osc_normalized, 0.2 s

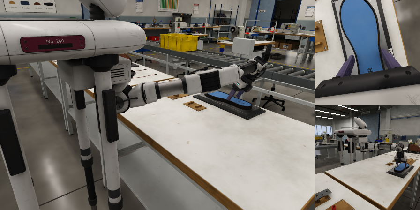R 881 -117 908, 1 45 -90, 100 -3 0, 74. Base. Camera -129 -740 1320, 56 73 -39, 80 -60 2

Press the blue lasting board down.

[0.001, -0.003, 0.009, 0.000, 0.000, 0.000, -0.35, 0.000, 0.000, 0.000]
